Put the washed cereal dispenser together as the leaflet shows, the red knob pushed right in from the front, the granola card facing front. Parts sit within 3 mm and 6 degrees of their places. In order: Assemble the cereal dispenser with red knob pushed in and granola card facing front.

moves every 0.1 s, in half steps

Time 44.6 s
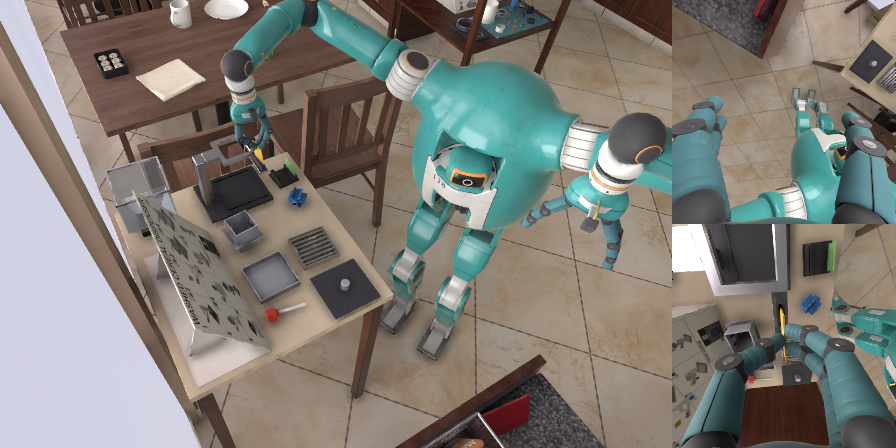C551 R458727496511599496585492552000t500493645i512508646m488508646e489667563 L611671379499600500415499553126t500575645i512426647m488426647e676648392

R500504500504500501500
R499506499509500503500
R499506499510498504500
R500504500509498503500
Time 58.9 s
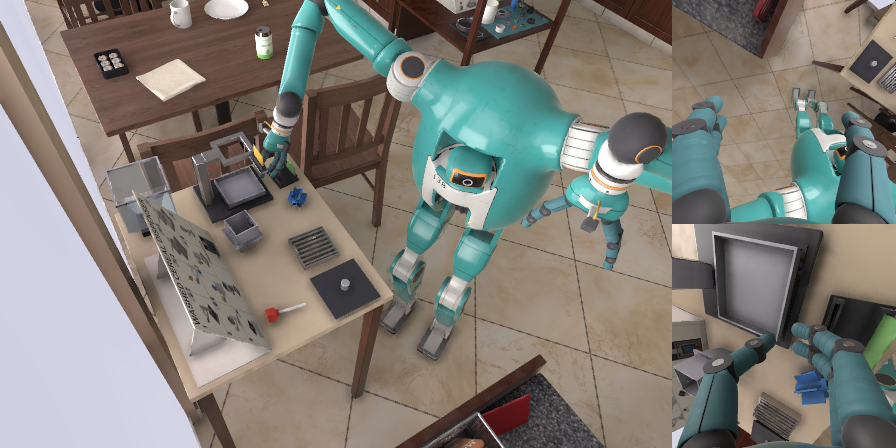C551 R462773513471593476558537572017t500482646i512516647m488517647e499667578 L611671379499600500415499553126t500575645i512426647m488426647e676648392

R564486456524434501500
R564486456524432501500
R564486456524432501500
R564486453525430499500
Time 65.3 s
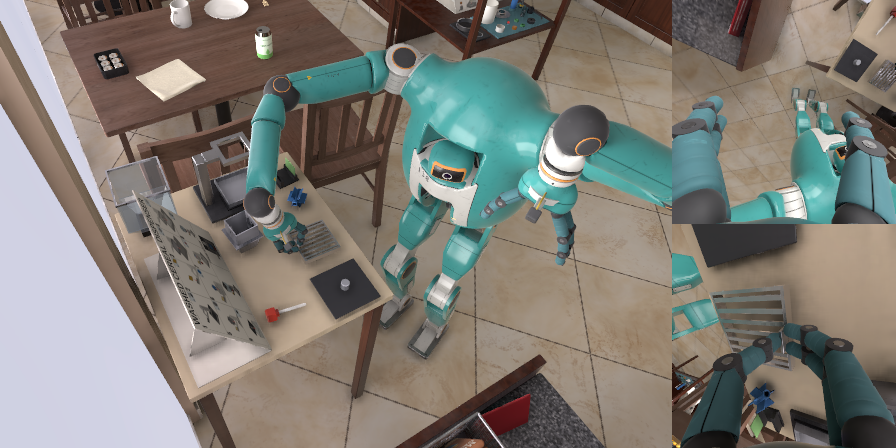C551 R485776452536592517416540462001t500490646i512508647m488509646e474696511 L592671382499600500420499561126t500575645i512426647m488426647e658648389

R508462552507552510500
R513462562507564518500e485442594
R514462566507570521500e492438598
R514462566507572521500e500442595
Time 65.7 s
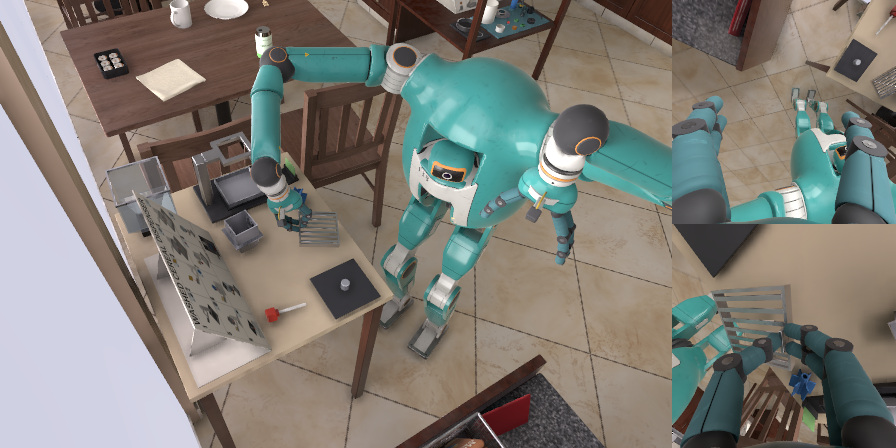C551 R487768464530595507405530504001t500490646i512508647m488509646e471685529 L592671382499600500420499561126t500575645i512426647m488426647e658648389

R515462568506574520500e508448593
R513462568506572520500
R513464570507574521500
R510464571506580523500
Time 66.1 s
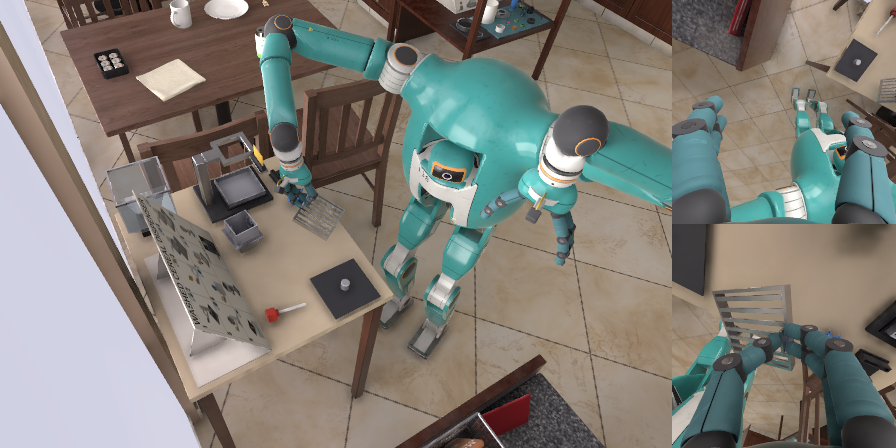C551 R490760479516599498418514555001t500490646i512508647m488509646e474675549 L592671382499600500420499561126t500575645i512426647m488426647e657648389

R499472576500588520500
R485482582496596516500
R470498580489594512500
R460510573483588509500
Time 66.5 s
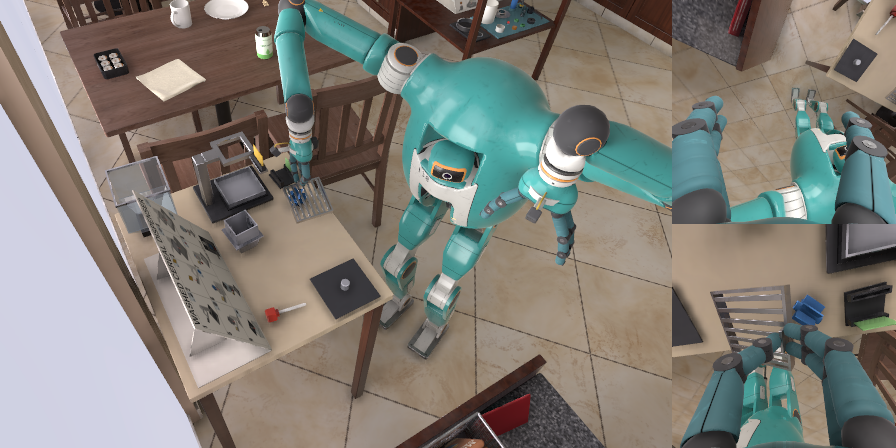C551 R487757495499599490468510594001t500490646i512508647m488509646e482671570 L592671382499600500420499561126t500575645i512426647m488426647e658648389

R455518565480580506500
R452520559479574505500
R452522556479572505500
R453522558479572505500
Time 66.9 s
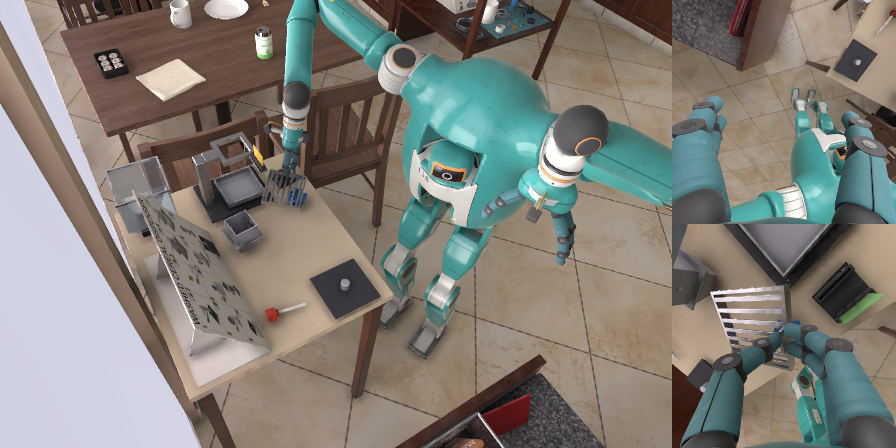C551 R476761508487597479523524594001t500490646i512508647m488509646e493668585 L592671382499600500420499561126t500575645i512426647m488426647e658648389

R454522556479572505500e538496539
R453522555477572506500
R454520548479566507500
R457520545483560506500
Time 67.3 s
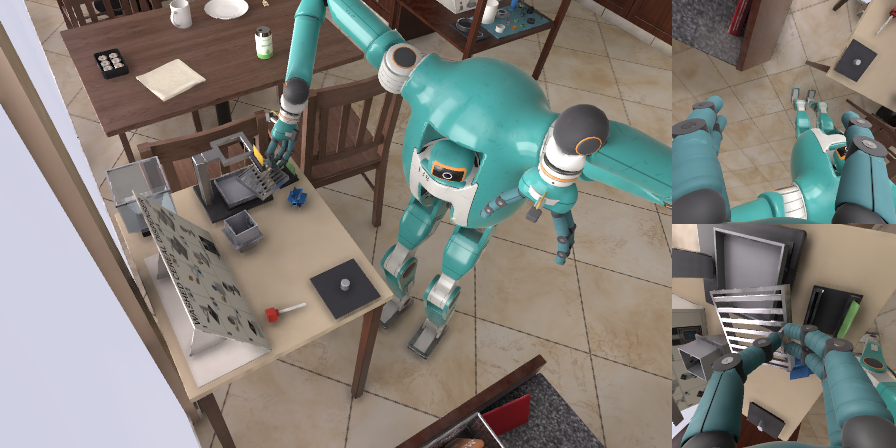C551 R466766519471592474565539566001t500490646i512508647m488509646e500668591 L592671382499600500420499561126t500575645i512426647m488426647e658648389

R455518524487544504500
R453516502492528503500
R456514485496514501500t500509496i500495499m500496499
R463510481
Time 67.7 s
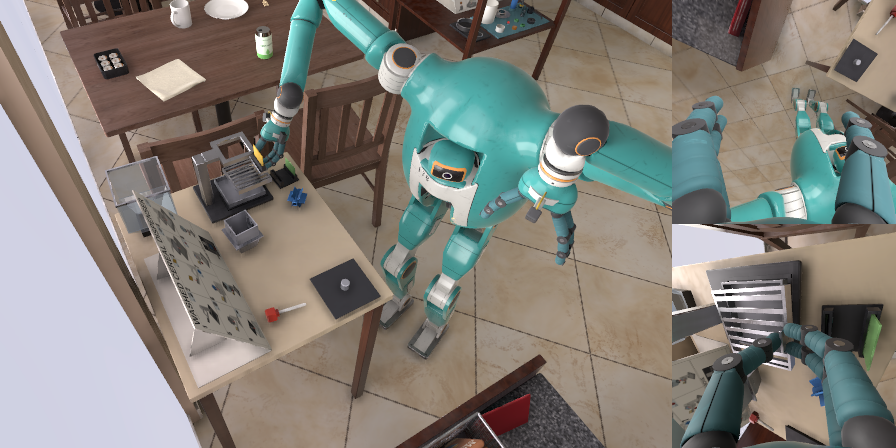C551 R456770521463590476577544546001t500490646i512508647m488509646e496669589 L592671382499600500420499561126t500575645i512426647m488426647e658648389

R471506484
R484504490
R493502496
hold
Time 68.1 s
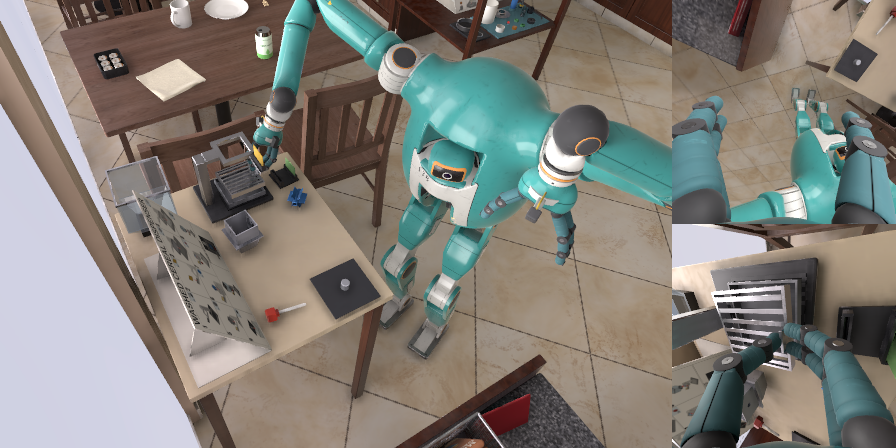C551 R452771518463590476577544546001t500490646i512508647m488509647e493670585 L592671382499600500420499561126t500575645i512426647m488426647e658648389

hold
hold
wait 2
R499502499501502501500
R499504499
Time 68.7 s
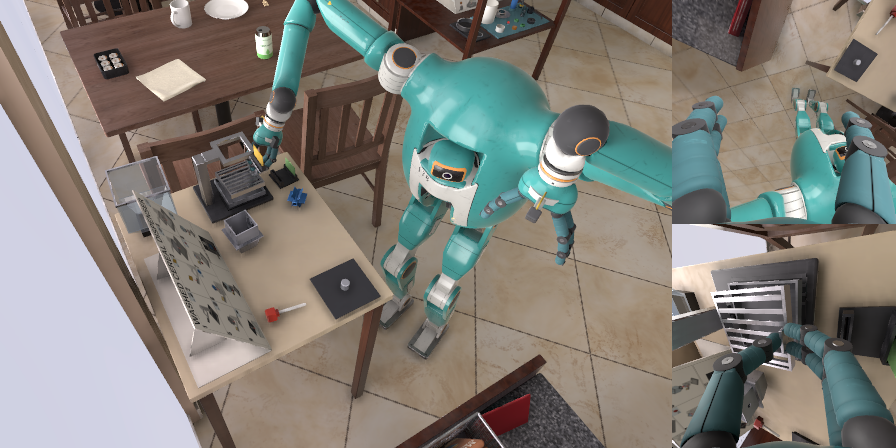C551 R452771518463590477577544546001t500490646i512508647m488509647e493670585 L592671382499600500420499561126t500575645i512426647m488426647e658648389

R497506497501504504500
R496508499501506504500
R497510497503506503500
R497510497503504503500
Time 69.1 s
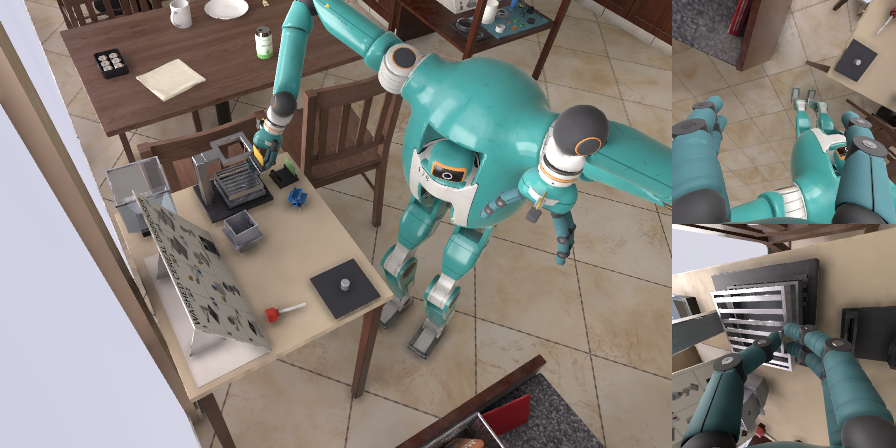C551 R451773518460590480578545544001t500490646i512508647m488509647e491671583 L592671382499600500420499561126t500575645i512426647m488426647e658648389

R499508499
R500508500500502500500
R500506500
R503504500
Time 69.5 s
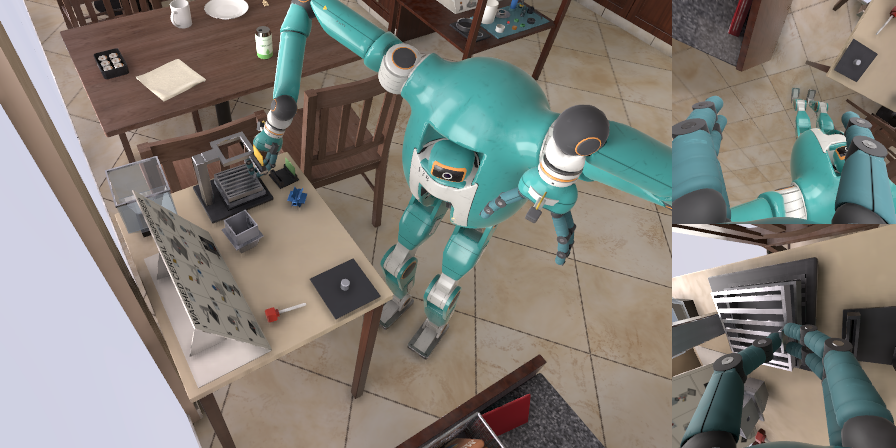C551 R451775518460590481579545543001t500490646i512508647m488509647e489672581 L592671382499600500420499561126t500575645i512426647m488426647e658648389

R503502500
R503502500500500497500
R500504500499500496500
R497506500499500496500
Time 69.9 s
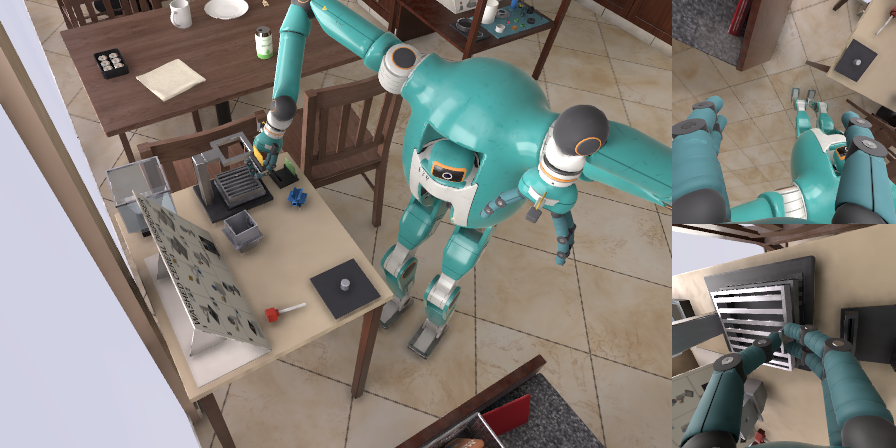C551 R451775517461590481579543543001t500490646i512508647m488509647e489672581 L592671382499600500420499561126t500575645i512426647m488426647e658648389

R499508501
R500508500499500499500
R500510500499500499500
R499508499
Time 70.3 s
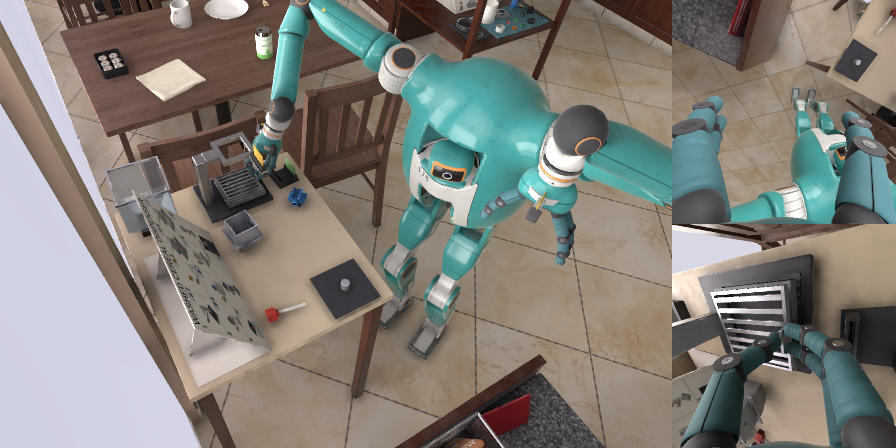C551 R451778518463591480580542542001t500490646i512508647m488509647e488672580 L592671382499600500420499561126t500575645i512426647m488426647e658648389

R499506499
R499502501499500499500
hold
R500500500500500500500
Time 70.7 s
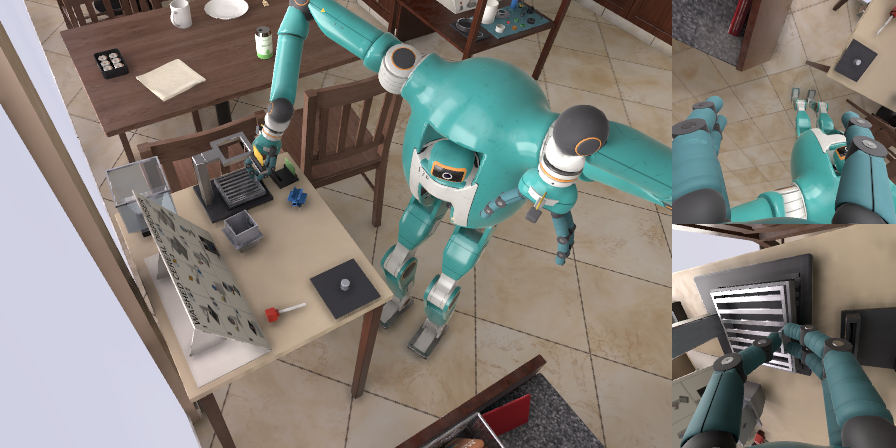C551 R451778518464591480581541542001t500490646i512508647m488509647e488673580 L592671382499600500420499561126t500575645i512426647m488426647e658648389

hold
hold
Rt500505498i500498499m500498499
R500498500t500501500i500500501m500499500
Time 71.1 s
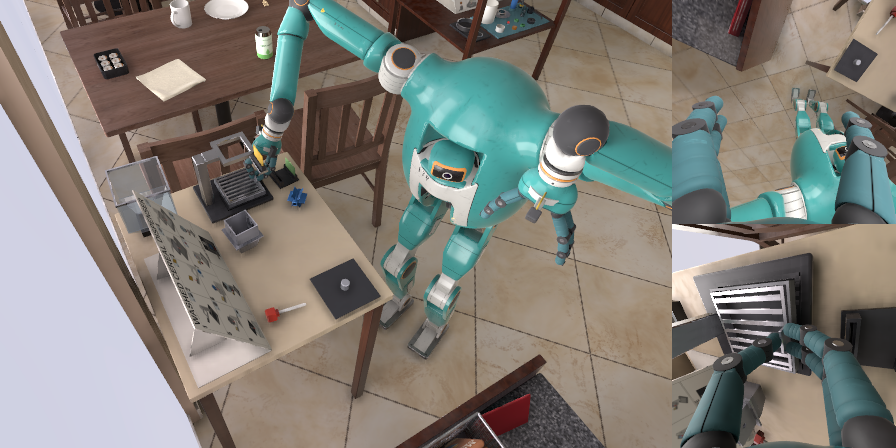C551 R451779517464591480581541542001t500490646i512508647m488509647e488673580 L592671382499600500420499561126t500575645i512426647m488426647e658648389

R500496500t500498500i500502500m500502500
R500496500t500497500i500503500m500503500
R500496500t500497499i500504499m500504500
R500496500t500493499i500508499m500508500
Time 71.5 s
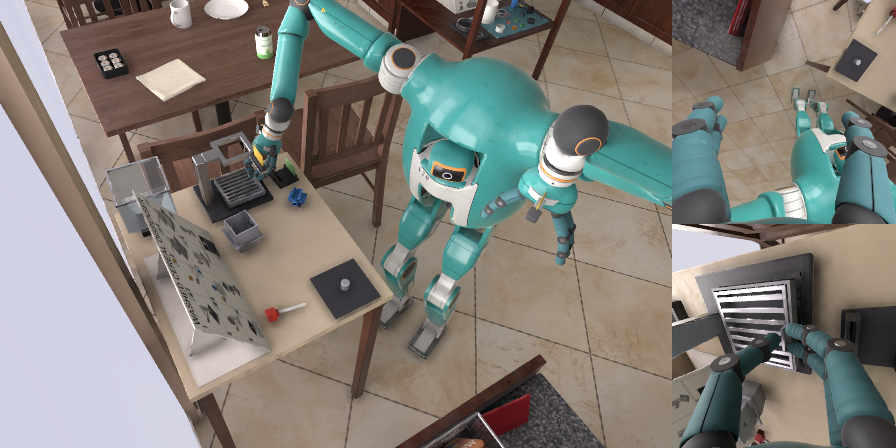C551 R451778517464591480581542542007t500487646i512510647m488512647e488673580 L592671382499600500420499561126t500575645i512426647m488426647e658648389

R501488501499500501500t500489499i500513499m500512500
R504480501499500504500i500511500m500509500
R510472501497498506500
R521470498499494507500m500503500
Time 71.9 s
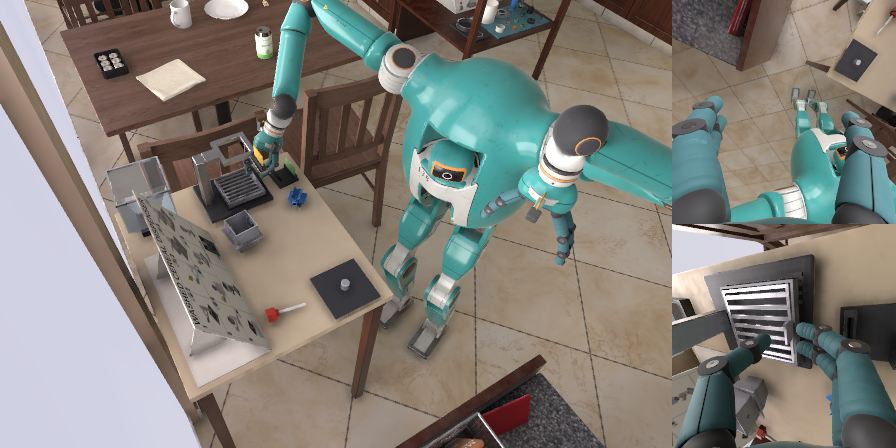C551 R452774518462590479579544542028t500476646i512522647m488522647e490671583 L592671382499600500420499561126t500575645i512426647m488426647e658648389

R541478486506484506500t500490500i500510500m500510500
R560490472511474505500t500482500i500518500m500518500
R570490453516464504500t500476500i500524500m500524500
R568482435518458504500t500479500i500522500m500522500
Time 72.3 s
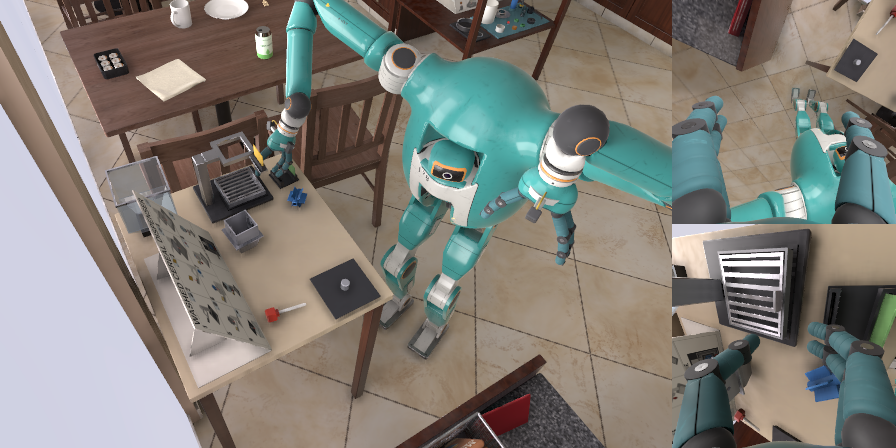C551 R463770512462590478568544559061t500460646i512538647m488538647e491671583 L592671382499600500420499561126t500575645i512426647m488426647e658648389

R561472417521452504500
R555466406521450504500
R552462397521446504500e450500413 Le499500501
R549460397521446504500e454492400
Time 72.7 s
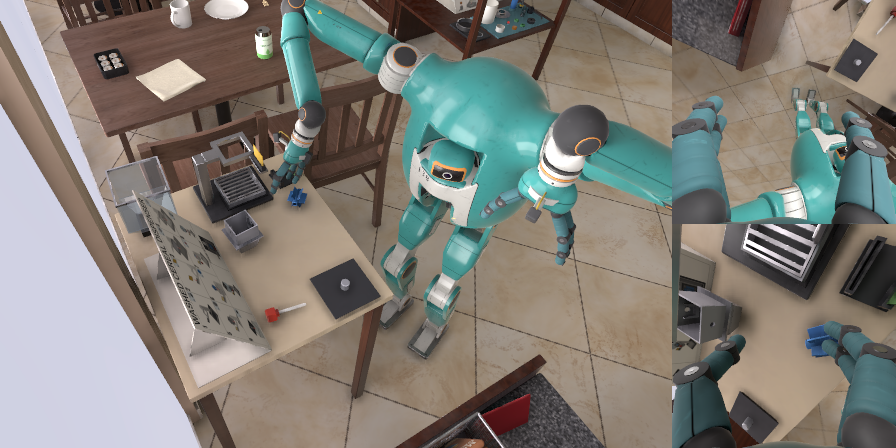C551 R476764493467592479540534585088t500447646i512552647m488552647e481673569 L592671382500600500420500561126t500575645i512426647m488426647e657648389

R535456400521448504500e464486399
R517460408520454502500e474486409 Le500502500
R484448413514458503500e489478431
R456452424513460504500
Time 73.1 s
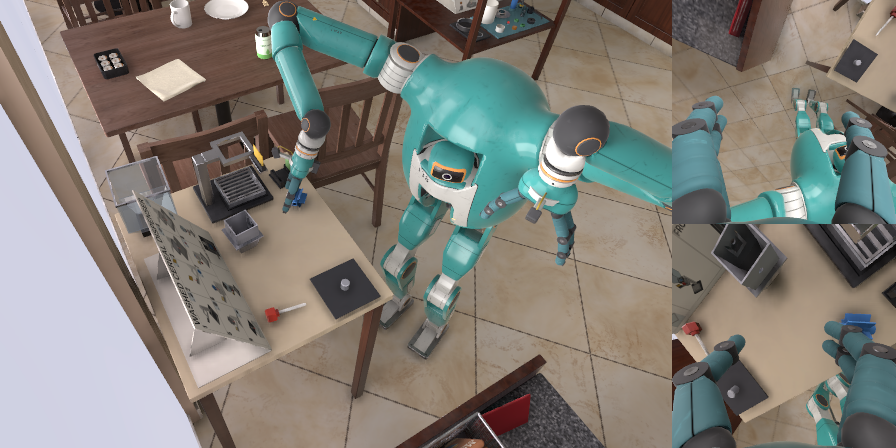C551 R479754473471594481506522597088t500447646i512552647m488552647e476669550 L592671382499600500420499561126t500575645i512426647m488426647e658648389

R431466439514456503500
R416484452514452503500
R405508467516444504500
R406530482517440505500
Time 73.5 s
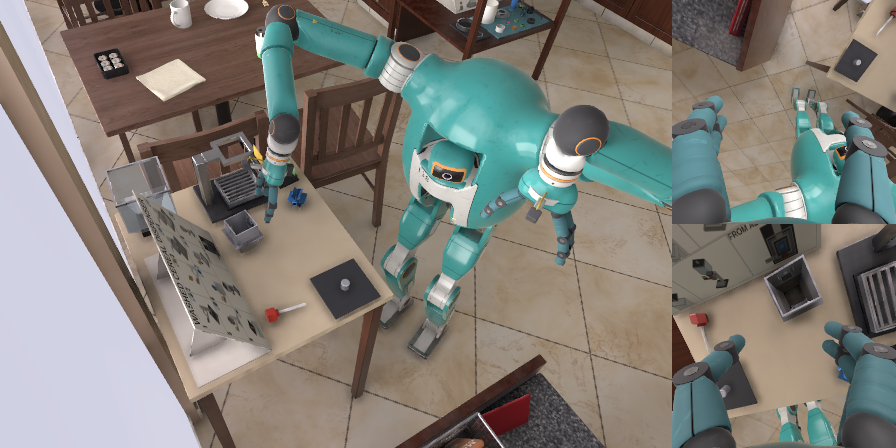C551 R462750462476595482471511595088t500447646i512552647m488552647e475669543 L592671382499600500420499561126t500575645i512426647m488426647e658648389

R418534490516444504500
R433528494511456503500
R459518497506472503500e498504484
R482510499503486503500e500500492
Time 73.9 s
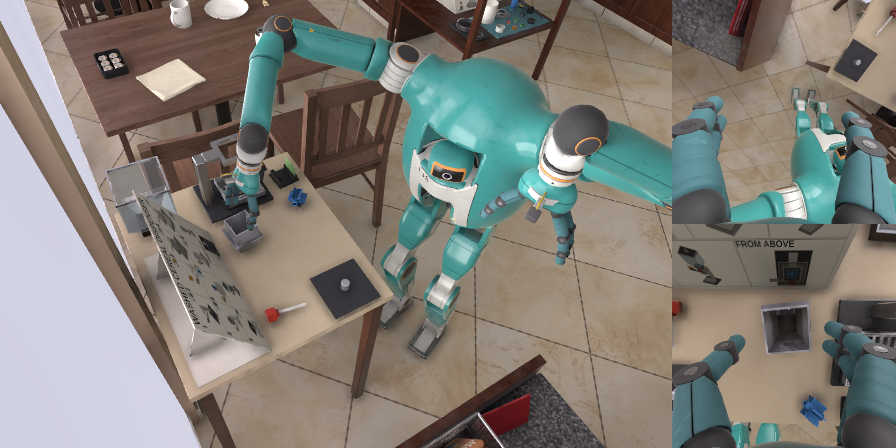C551 R448756461480596483442502582088t500447646i512552647m488552647e473672538 L592671382499600500420499561126t500575645i512426647m488426647e658648389

hold
hold
hold
hold
hold
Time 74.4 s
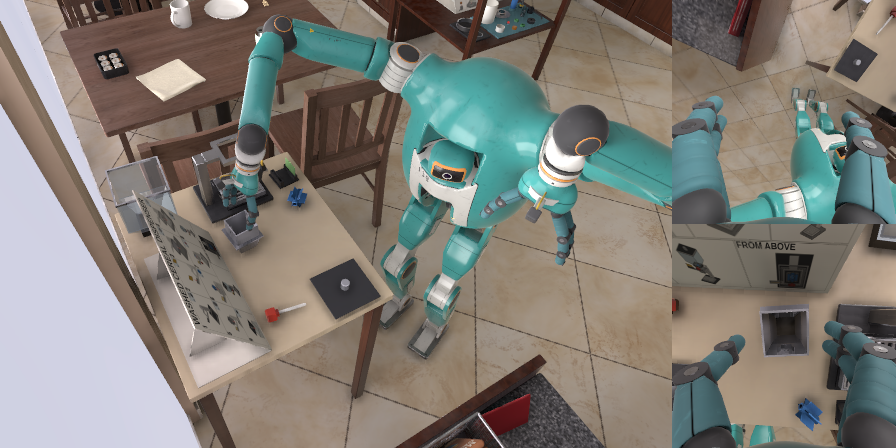C551 R448756460479596483440501580088t500447646i512552647m488552647e473672538 L592671382499600500420499561126t500575645i512426647m488426647e658648389

R500510500
R499520501501500499500
R499532501
R500536500503498500500
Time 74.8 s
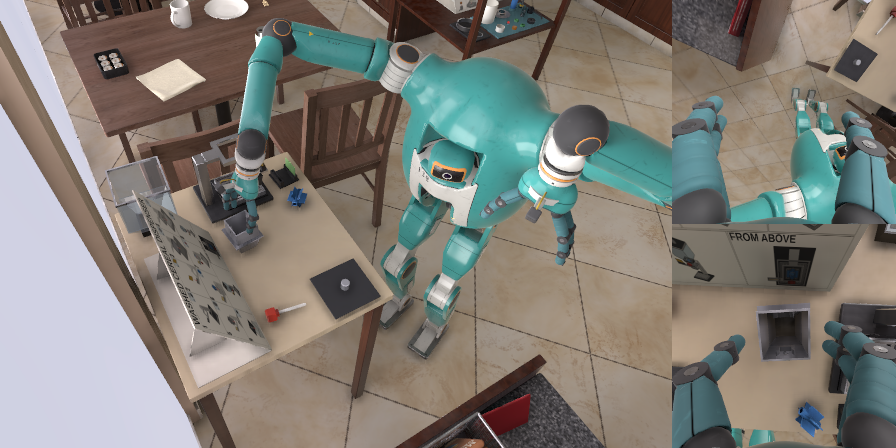C551 R448761461480597484440501580088t500447646i512552647m488552647e473674537 L592671382499600500420499561126t500575645i512426647m488426647e658648389

R501536501
R500532500t500506500i500497500m500497500
R500524500t500513500i500489500m500489500
R500516500
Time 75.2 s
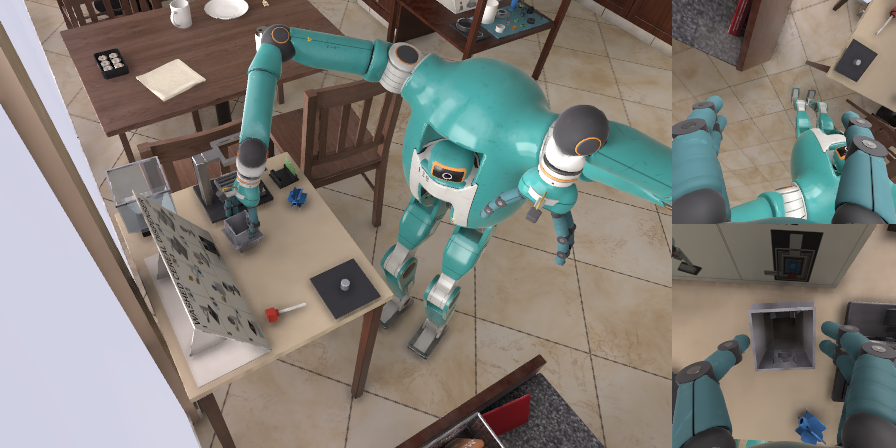C551 R448768461480597485440500580074t500455646i512546647m488546647e472677535 L592671382499600500420499561126t500575645i512426647m488426647e658648389

R500508500i500489500m500489500
Rt500503500i500489500m500489500
Rt500491500i500500499m500500499
Rt500498499i500499499m500499499
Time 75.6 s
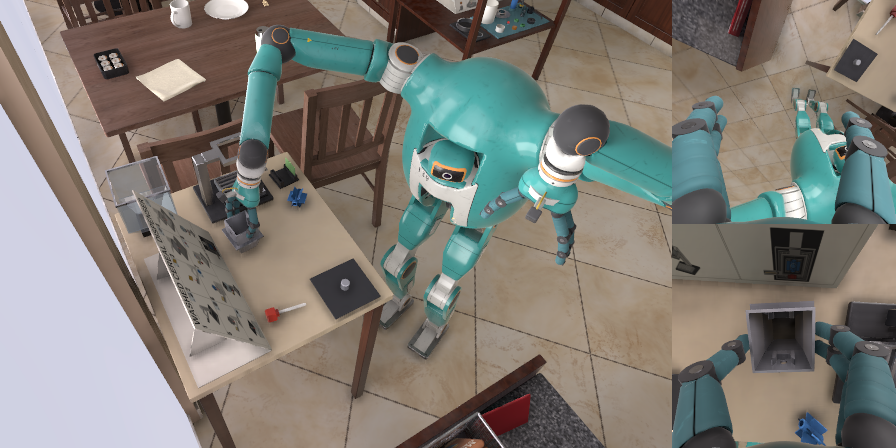C551 R448768461480597484440500580068t500454646i512540647m488539647e472677535 L592671382499600500420499561126t500575645i512426647m488426647e658648389

Rt500506499i500497499m500497499
Rt500515499i500488499m500488499
Rt500513499i500488499m500488499
Rt500513499i500486499m500487499
R500498500
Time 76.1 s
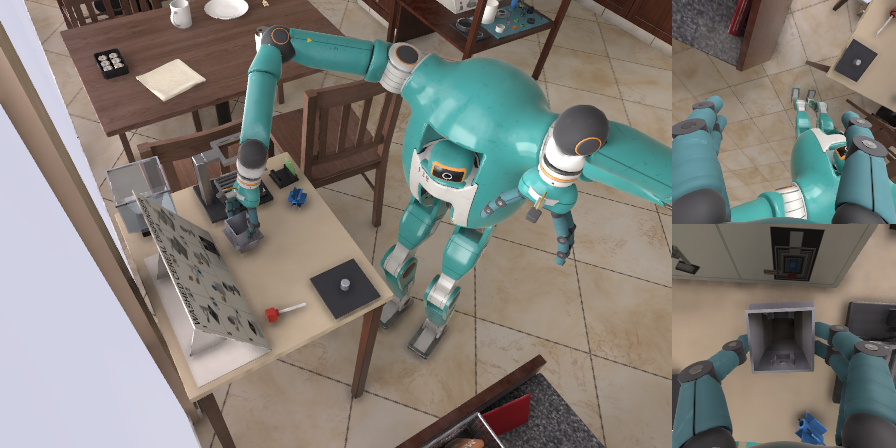C551 R448768461480597484440500580063t500457646i512537647m488537646e472677535 L592671382499600500420499561126t500575645i512426647m488426647e658648389

R500490500t500514498i500488498
R500478500
R499458504
R497440511
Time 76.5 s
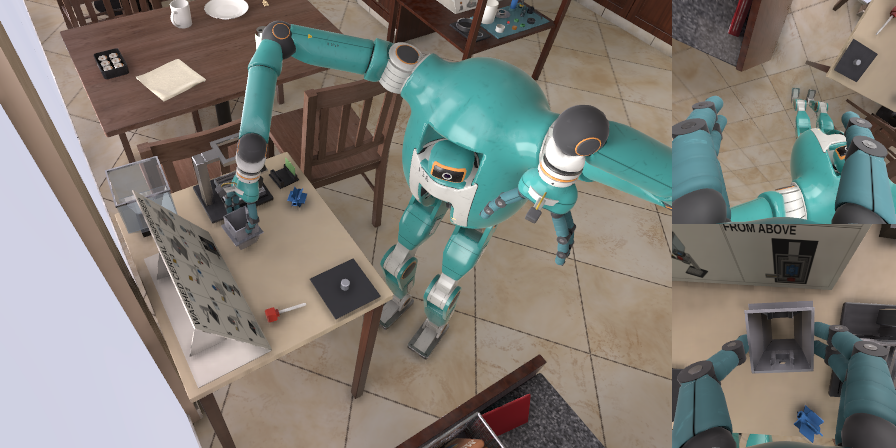C551 R447762461480597484440500580063t500457645i512537646m488537647e472675537 L592671382499600500420499561126t500575645i512426647m488426647e658648389

R496424524500504500500
R494414535e515458548
R491400544500504500500
R491390550499506499500
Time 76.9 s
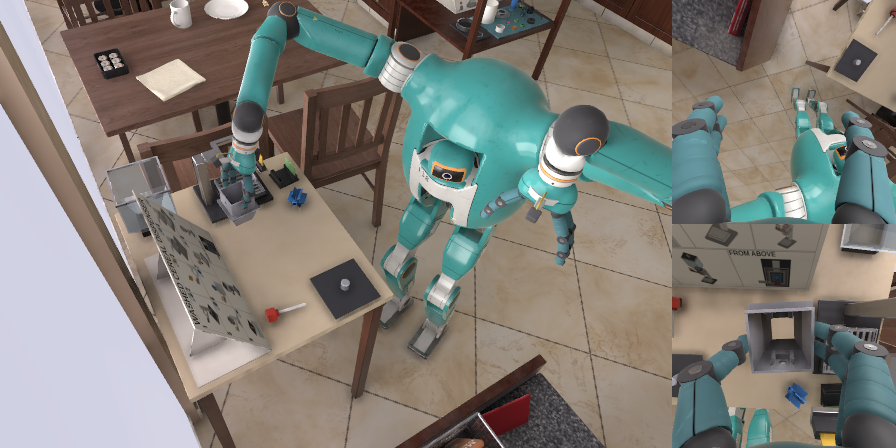C551 R446742469479597484442501581063t500457645i512537646m488537647e475668547 L592671382499600500420499561126t500575645i512426647m488426647e658648389

R493388554499506499500
R491392555500506500500
R490406562
R487424574501504499500
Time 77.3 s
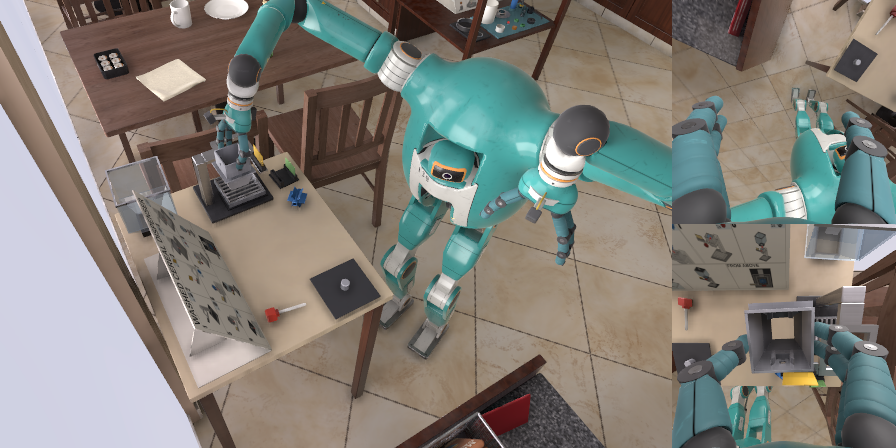C551 R444721482479596484445501583063t500457645i512537646m488537647e480663560 L592671382499600500420499561126t500575645i512426647m488426647e658648389

R483450592501506499500
R481470606500506500500
R481482609500506500500
R484490595500504500500
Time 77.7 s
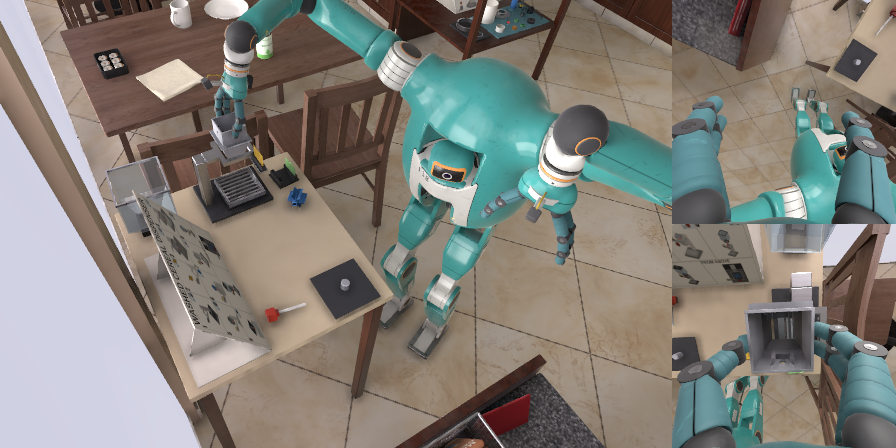C551 R440714504478596485449502586063t500457645i512537646m488537647e488666576 L592671382499600500420499561126t500575645i512426647m488426647e658648389

R489506567
R494520538500502500500
R496522516
R499516504
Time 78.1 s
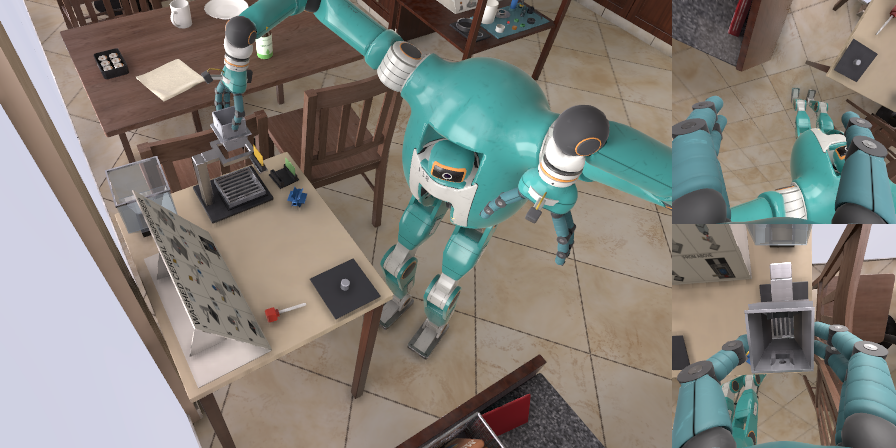C551 R439718512478596485449502586063t500457645i512537646m488537647e492667583 L592671382499600500420499561126t500575645i512426647m488426647e658648389

R500508500
hold
hold
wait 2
R499508499503500500500
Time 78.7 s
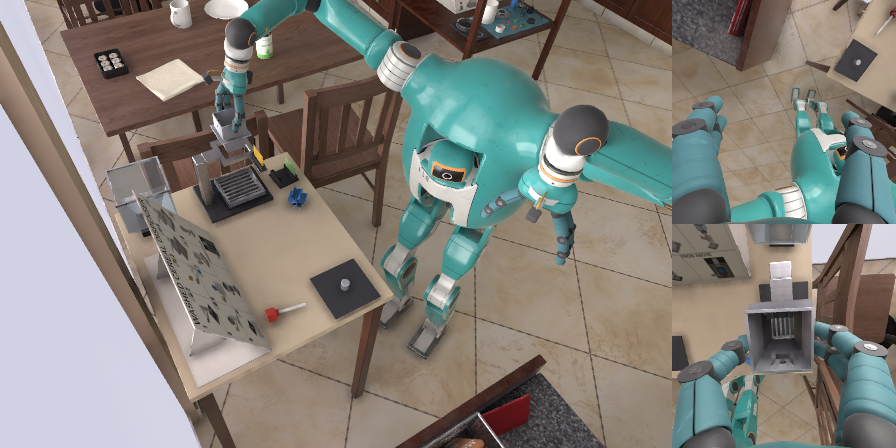C551 R439719512478596485449502586063t500457645i512537646m488537647e492668583 L592671382499600500420499561126t500575645i512426647m488426647e658648389

R499516499504498499500
R499528499504498499500
R499536499503498500500
R500540497
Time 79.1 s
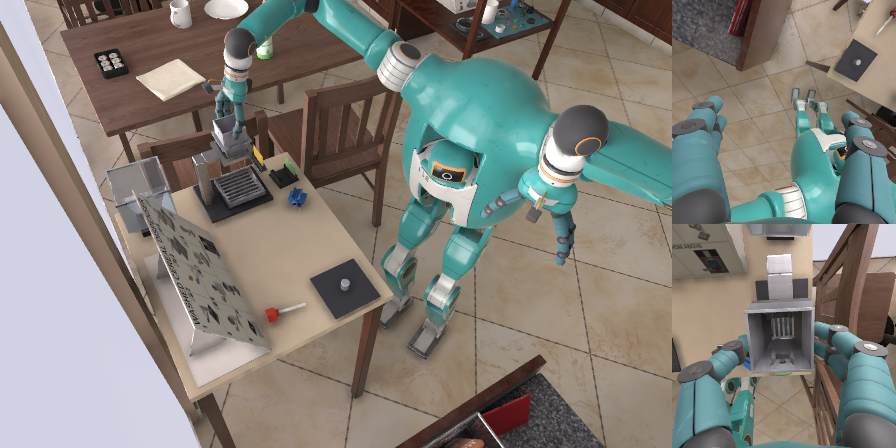C551 R438725511479597488448499586063t500457645i512537646m488537647e491668581 L592671382499600500420499561126t500575645i512426647m488426647e658648389

R500536500
R501530501
R501524501
R500518500
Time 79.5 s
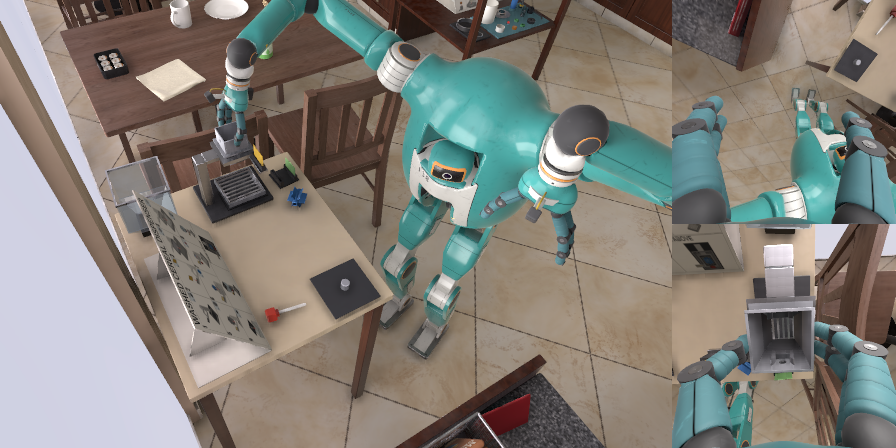C551 R439731511479597488448500586063t500457645i512537646m488537647e491668581 L592671382499600500420499561126t500575645i512426647m488426647e658648389

R500514500
R500510500
R500506500
R500504500
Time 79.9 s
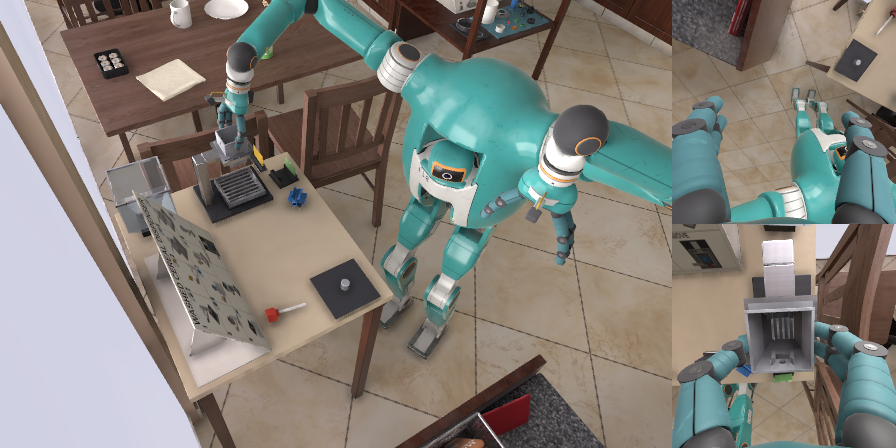C551 R438733511479597487448500586063t500457645i512537646m488537647e490668581 L592671382499600500420499561126t500575645i512426647m488426647e658648389

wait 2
R500500500t500507499i500494499m500494499
R500498500t500500501i500500501m500499500
Rt500499500i500502500m500502500
R500494500t500498500i500503500m500503500
R500488500t500497500i500504500m500504500
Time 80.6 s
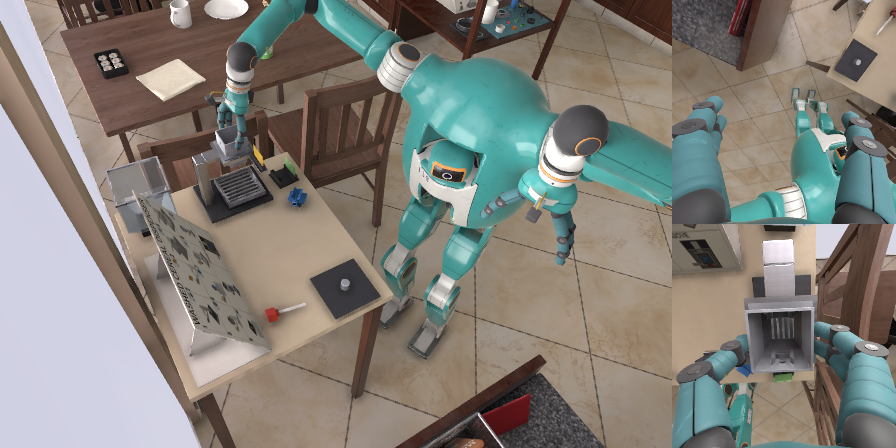C551 R439733511479597488448500586067t500454645i512539647m488539647e490668581 L592671382499600500420499561126t500575645i512426647m488426647e658648389

R500478500t500501500i500495500m500495500
R500464500t500501500i500492500m500493500
R504454501501498499500t500506500i500496500m500496500
R517464508503494497500t500513499i500494499m500493499
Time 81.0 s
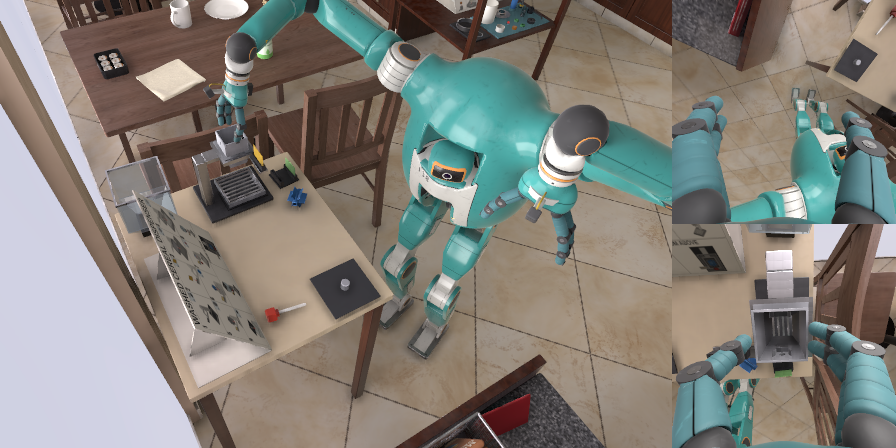C551 R439726511479597488448500585062t500455645i512534647m488535647e491668582 L592671382499600500420499561126t500575645i512426647m488426647e658648389

R534482519504488499500t500517498i500491498m500490498
R559498531507478496500t500502500i500497500m500497500e528514538
R576510537508470494500t500504501i500497501m500498501
R581532522510466493500t500501501i500500501m500500501
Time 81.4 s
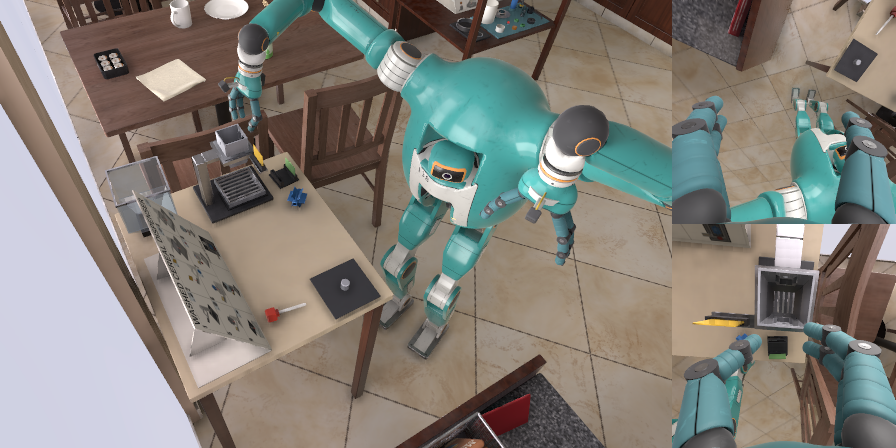C551 R450725517483598489436497576047t500466645i512530646m488529646e496670589 L592671382499600500420499561126t500575645i512426647m488426647e658648389

R578554503511464491500t500509499i500495499m500495499
R569574480511462491500t500501500i500499500m500499500
R563588463508462491500t500505499i500496499m500496499
R560594458508462491500t500500501i500501501m500501501
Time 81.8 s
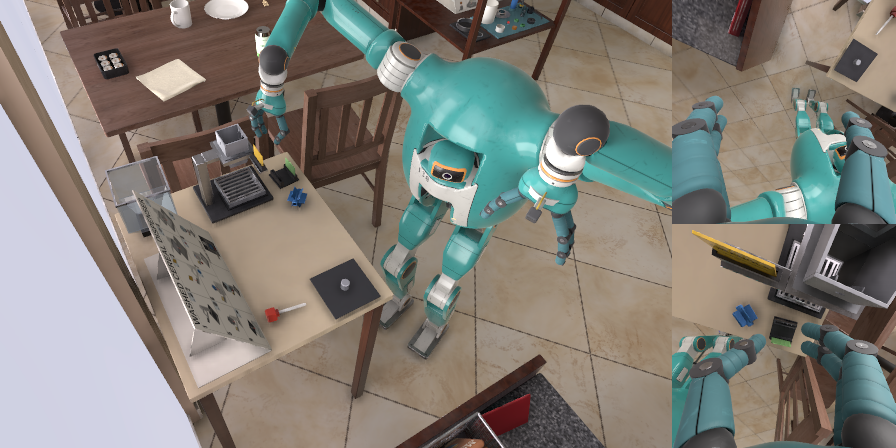C551 R466739514491599493417496556039t500471645i512527646m488527646e496670588 L592671382499600500420499561126t500575645i512426647m488426647e658648389

R560596458508462491500
R559594459507464493500
R557590458507464493500t500499500i500501500m500501500
R549576464505470491500e456502427
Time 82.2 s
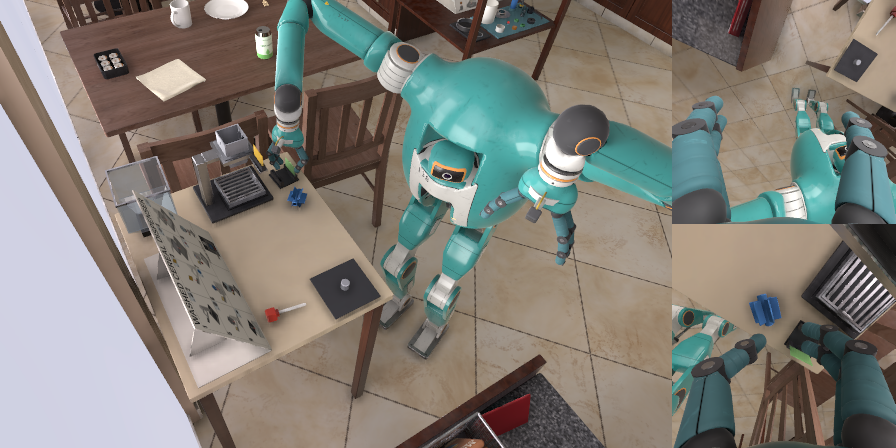C551 R479759506497600498405498531039t500471646i512528647m488527647e485670574 L592671382499600500420499561126t500575645i512426647m488426647e658648389

R538560472504476493500e465504438
R521534484501486499500
R511516494501494499500
hold
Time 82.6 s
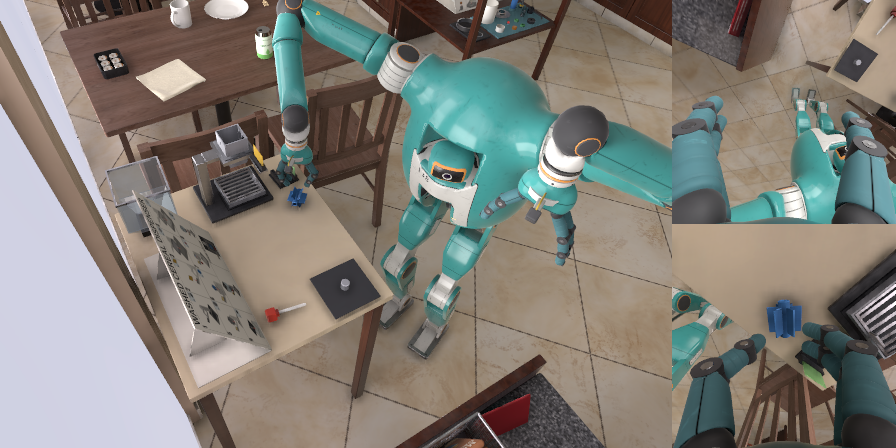C551 R484768502501600500402501519040t500471646i512528647m488528647e480671565 L592671382499600500420499561126t500575645i512426647m488426647e658648389

R500500500
hold
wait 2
R500510500
R499522499
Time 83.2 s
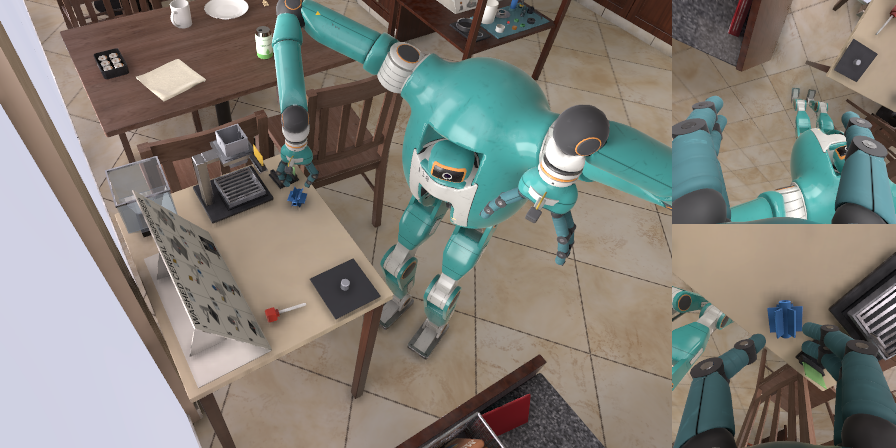C551 R484769502501600500402501519040t500471646i512528647m488528647e480671565 L592671382499600500420499561126t500575645i512426647m488426647e658648389

R497532500
R499536499
R499538499499500501500
R499532499
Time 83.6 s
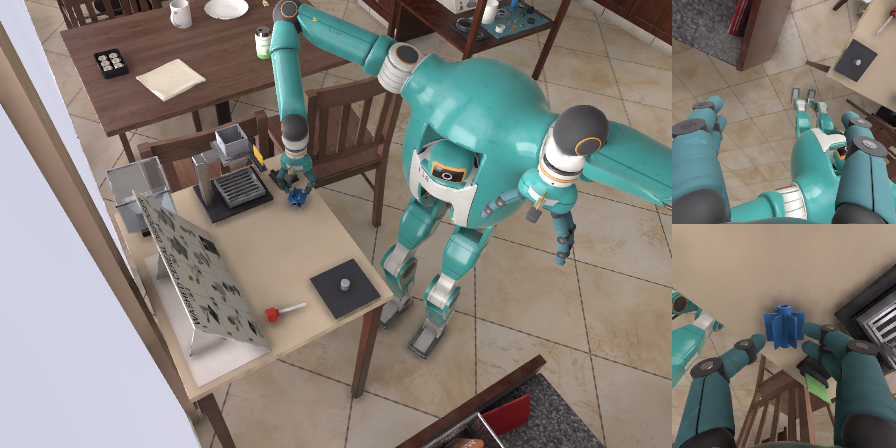C551 R484776501501600500402501519040t500471646i512528647m488528647e478673561 L592671382499600500420499561126t500575645i512426647m488426647e658648389

R500526500
R501520501t500504500i500495500m500496500
R500512500t500512500i500488500m500488500
R500506500t500512500i500488500m500488500
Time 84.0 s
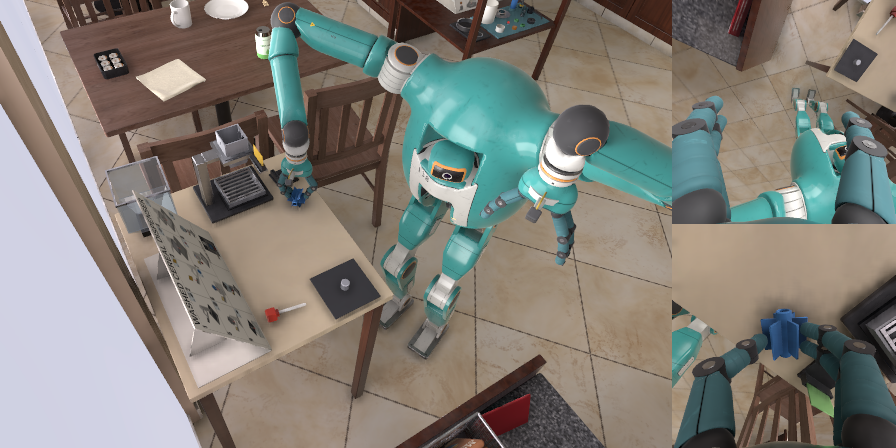C551 R484781501501600500402501519032t500475646i512524647m488524647e477675559 L592671382499600500420499561126t500575645i512426647m488426647e658648389

Rt500512500i500487500m500488500
Rt500503499i500497499m500497499
Rt500505498i500496498m500496498
Rt500509496i500494497m500494497
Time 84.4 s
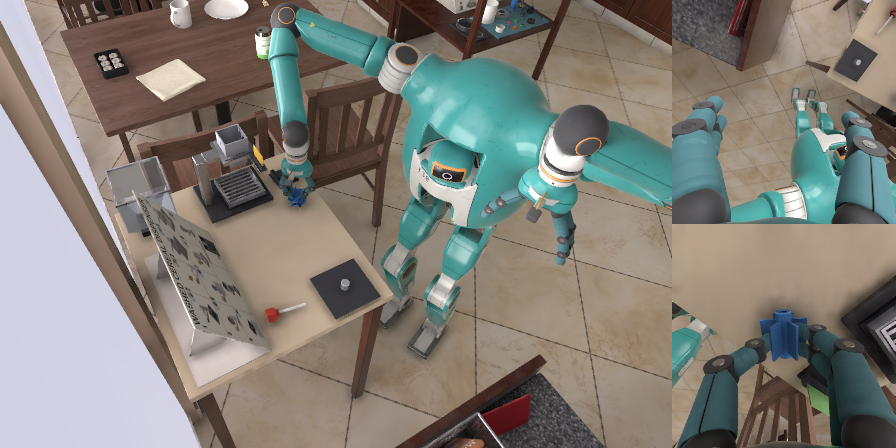C551 R484781501500600500402501519017t500483645i512516647m488516647e476675559 L592671382499600500420499561126t500575645i512426647m488426647e658648389

Rt500508497
Rt500508497i500494498m500494498
Ri500493498
hold
R500498500
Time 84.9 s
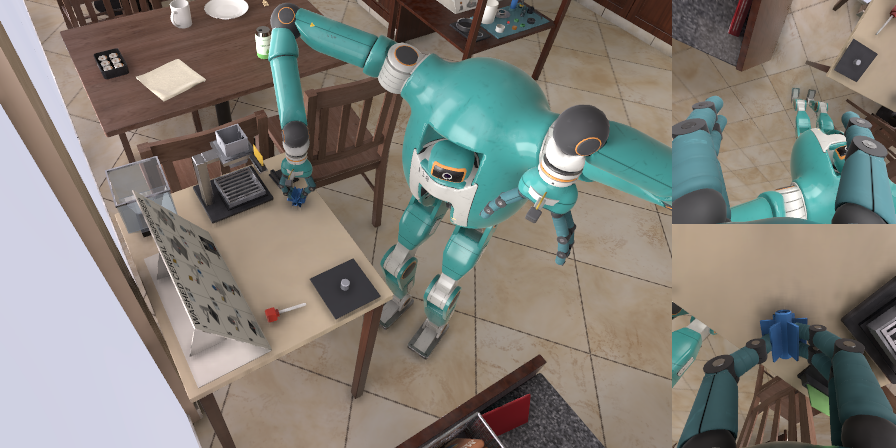C551 R484781501501600500402501519015t500484645i512516646m488516646e476675559 L592671382499600500420499561126t500575645i512426647m488426647e658648389

R500490500
R500478500
R497460503500504500500
R493444507500508500500
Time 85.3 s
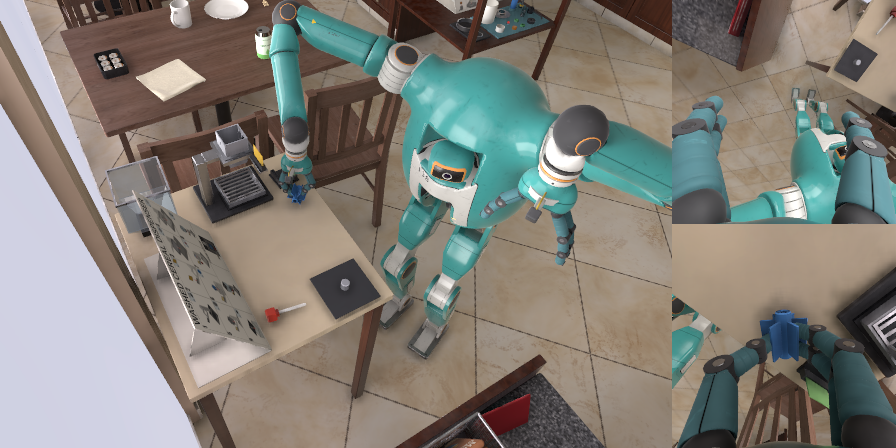C551 R484776502500600500402500520015t500484645i512516646m488516646e478674562 L592671382499600500420499561126t500575645i512426647m488426647e658648389

R482428516500514500500
R472416523501522499500
R468406530501528499500
R464396535500532500500
